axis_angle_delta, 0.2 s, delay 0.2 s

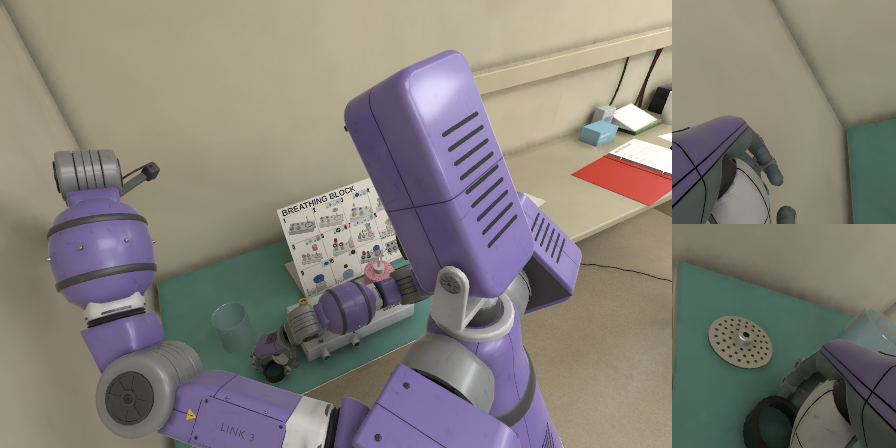R 451 31 20, 0 0 -100, 94 34 0, 54, tips 15 11 124, 24 80 126, 6 80 126, -10 40 66. L 598 176 485, 0 0 -100, -100 1 0, 12, tips 17 -28 106, 17 -66 108, 6 -43 74, -10 -41 66. Base. Camera -41 357 910, 48 -63 -61, -82 -56 -7

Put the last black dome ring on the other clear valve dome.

right position: -0.1 -0.1 2.7; rotation: 0.00 0.02 1.00 2.0; gripper: 3.7; thumb: 0.1 1.4 -0.1; index: -0.1 -0.7 0.0; middle: 0.0 -0.8 -0.2; ring: 0.0 0.0 -0.5
left position: 0.0 0.0 0.0; rotation: -0.14 -0.97 -0.21 0.1; thumb: 0.0 0.1 0.0; index: 0.0 0.1 0.0; middle: 0.0 0.0 0.0; ring: 0.0 0.0 -0.1
base: 0.0 0.0 0.0
